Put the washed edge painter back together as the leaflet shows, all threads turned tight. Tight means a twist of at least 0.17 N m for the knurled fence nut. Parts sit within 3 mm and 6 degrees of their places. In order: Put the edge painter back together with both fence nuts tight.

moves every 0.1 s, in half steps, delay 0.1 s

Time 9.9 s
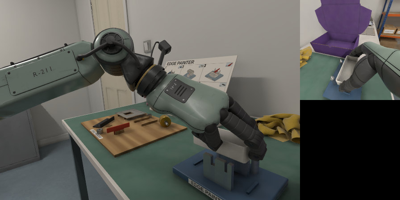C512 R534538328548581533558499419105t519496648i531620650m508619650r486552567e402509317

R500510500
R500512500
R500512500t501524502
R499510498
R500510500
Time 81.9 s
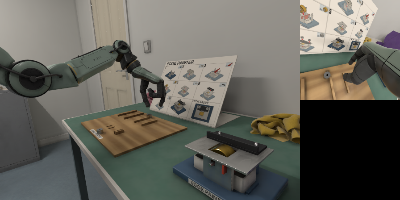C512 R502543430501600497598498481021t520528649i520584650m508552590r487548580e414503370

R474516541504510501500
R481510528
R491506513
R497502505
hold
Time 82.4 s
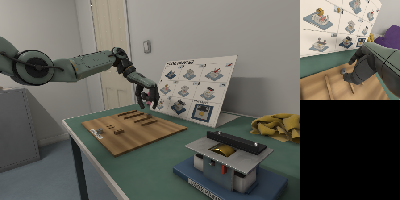C512 R496547441500600500597500474021t520528649i520584650m508552590r487548580e413497377

hold
R501512498
R501526498
R499534498
R500534500
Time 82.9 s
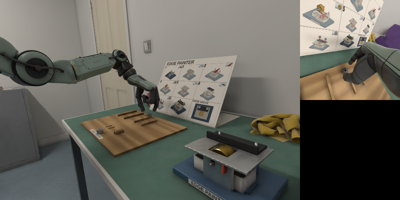C512 R496551441500600500597500474021t520528649i520584650m508552590r487548580e413498377

R498528501
R500520500
R500512500
hold
hold
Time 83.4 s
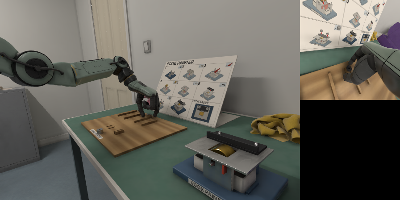C512 R496557441500600500597500474021t520528649i520584650m508552590r487548580e413498377

hold
Rt500503500i500498500
Rt500507500i500495500
Rt500510500i501492500
Rt500506500i501493500
Rt499505500i500495500
Rt500502500
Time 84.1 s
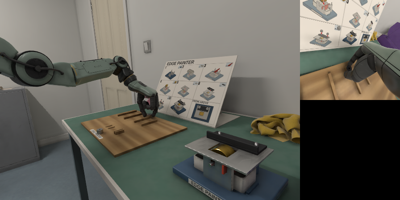C512 R496557441500600500597500474009t520536649i521577650m508552589r487548580e412498377

Rt500505499i500496499m500500499r500500499
Rt501509497i501492497m500500496r500500496
Rt501511496i502489496
Rm500500496r500500496
Rt501511497i502489497m500500496r500500497
Rm500500496r500500497
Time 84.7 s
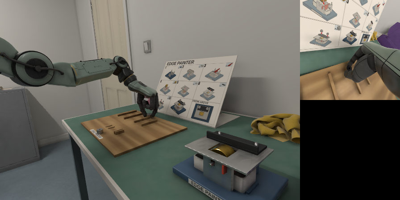C512 R496557441500600500597500474007t520538648i521575649m508552586r487548576e412498377

Rm500500496r500500497
R500496500m500500496r500501497
R500480500
R501464498m500500497r500501497
R512452482499504502500
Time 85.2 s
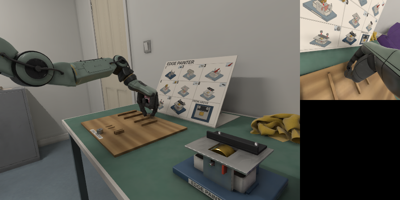C512 R496555441500600500597500474007t520538648i521575650m508553579r487549571e412498377

R525448462499510504500m500501497r500501497
R537450442497516505500
R543456423496520507500
R544460415496522507500r499501499
R543466411495522505500
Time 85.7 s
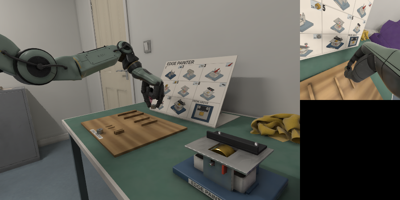C512 R503542429496600499593503463007t520538648i521575650m508554576r487550568e418497373

R541472409495520504500
R540478407494520502500
R540482406496520501500
R540484406498518501500
R540488406498518501500
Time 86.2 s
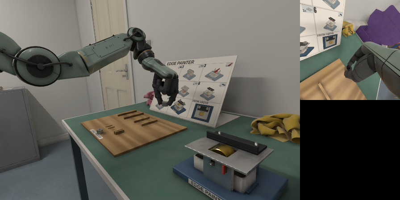C512 R514535403493600497584505446007t520538648i521575650m508554576r486551567e426497364

R540492406498518499500
R540494406498518499500
R540498406498518499500
R542500405499516496500
R542504405499516496500
